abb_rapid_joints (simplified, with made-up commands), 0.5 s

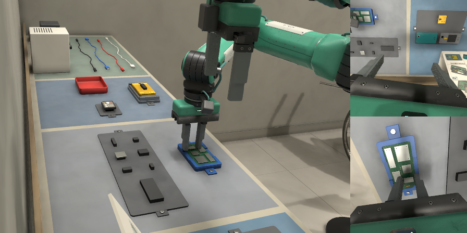R joints 94 72 -100 126 -93 84 -45, 448 -339 28, 0 0 -100, 99 16 0, 27. L joints 118 10 -88 89 -62 96 -99, 498 -61 297, 0 0 -100, 0 100 0, 110. Torso joints 558. Camera 701 462 469, -22 -89 -40, -97 21 8
T_ROB_R: MoveAbsJ [94.5,71.9,-100.4,126.2,-92.9,84.3,-44.5], v10, fine, tool0;
T_ROB_R: g_MoveTo 26.7;
T_ROB_L: MoveAbsJ [118.2,10.1,-88.4,89.3,-62.3,96.5,-98.8], v10, fine, tool0;
T_ROB_L: g_MoveTo 110.0;
Set_torso [558.3];

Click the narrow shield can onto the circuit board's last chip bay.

T_ROB_R: MoveAbsJ [94.7,71.9,-100.1,126.2,-92.6,84.6,-44.6], v10, fine, tool0;
T_ROB_R: g_MoveTo 0.0;
